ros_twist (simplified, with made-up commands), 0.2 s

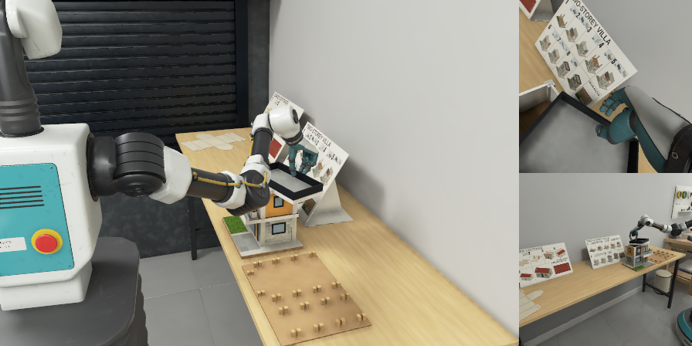R 505 -645 239, 3 7 -100, 49 -87 -5, 25, tips 15 27 125, 24 67 125, 6 67 125, -10 40 66, -21 39 60. Base. Camera -786 -261 788, 91 -18 -38, -19 -98 0

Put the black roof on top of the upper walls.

twist: {linear: {x: -0.001, y: -0.001, z: -0.016}, angular: {x: 0.00, y: 0.00, z: 0.00}}
gripper: {position: 0.015}
thumb: {thumb_x: 0.000, thumb_y: 0.020, thumb_z: 0.000}
index: {index_x: 0.000, index_y: -0.021, index_z: 0.000}
middle: {middle_x: 0.000, middle_y: -0.020, middle_z: 0.000}
ring: {ring_x: 0.000, ring_y: 0.000, ring_z: 0.000}
little: {little_x: 0.000, little_y: 0.000, little_z: 0.000}
cmd_vel: {linear: {x: 0.000, y: 0.000}, angular: {z: 0.00}}
